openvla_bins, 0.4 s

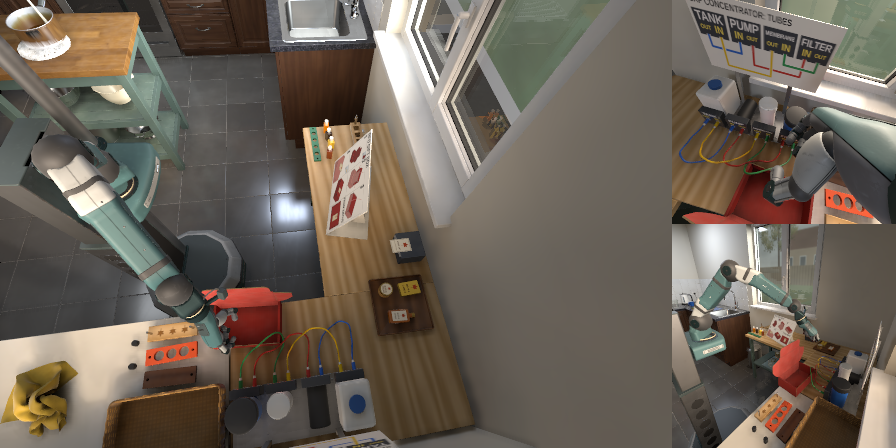R -282 295 862, 38 16 91, -3 99 -16, 24, tips 17 19 106, 16 74 108, 6 43 74. Base. Camera 2037, 6 -44 -89

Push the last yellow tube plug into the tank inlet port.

128 128 128 128 128 128 65 128 128 128 128 128 128 128 128 128 218 128 128
